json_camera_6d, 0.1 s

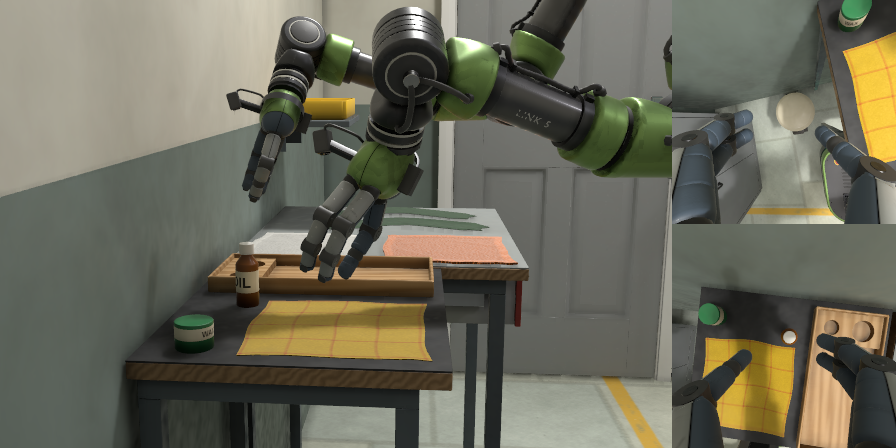R -123 -57 1188, -33 93 14, -11 -19 98, 71, tips 0 -45 146, 12 43 147, -12 43 147. L -2 43 837, -44 90 8, 35 9 93, 68, tips 0 43 145, 12 -42 146, -12 -42 146. Base. Camera 1154, -1 -98 -19
{"right": {"position": [-0.123, -0.057, 1.188], "rotation": [-0.937, -0.308, -0.164, -0.110, -0.186, 0.976], "gripper": 0.071, "thumb": [0.000, -0.045, 0.146], "index": [0.012, 0.043, 0.147], "middle": [-0.012, 0.043, 0.147]}, "left": {"position": [-0.002, 0.043, 0.837], "rotation": [-0.826, -0.436, 0.358, 0.355, 0.092, 0.930], "gripper": 0.068, "thumb": [0.000, 0.043, 0.145], "index": [0.012, -0.042, 0.146], "middle": [-0.012, -0.042, 0.146]}, "base": [0.000, 0.000, 0.000]}

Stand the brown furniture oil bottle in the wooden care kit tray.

{"right": {"position": [-0.123, -0.031, 1.193], "rotation": [-0.937, -0.308, -0.164, -0.110, -0.186, 0.976], "gripper": 0.071, "thumb": [0.000, -0.045, 0.146], "index": [0.012, 0.044, 0.146], "middle": [-0.012, 0.044, 0.146]}, "left": {"position": [-0.002, 0.069, 0.841], "rotation": [-0.826, -0.435, 0.358, 0.355, 0.092, 0.930], "gripper": 0.068, "thumb": [0.000, 0.043, 0.145], "index": [0.012, -0.042, 0.146], "middle": [-0.012, -0.042, 0.146]}, "base": [0.000, 0.000, 0.000]}
